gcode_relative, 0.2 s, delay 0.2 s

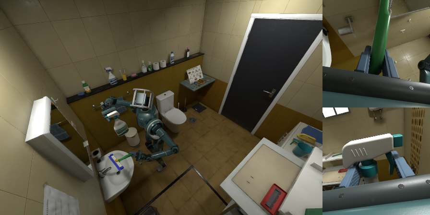R 378 197 722, -5 100 2, 100 5 3, 63. L 380 189 166, 72 -63 30, -47 -14 87, 23. Base. Camera 408 961 1374, -39 -64 -66, -82 57 -7

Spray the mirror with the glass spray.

T1 G91 G1 X0.7 Y-0.1 Z0.5 A0.0 B-0.3 C0.0 S52.7
T2 G91 G1 X0.0 Y0.0 Z0.0 A0.0 B0.0 C0.0 S0.8
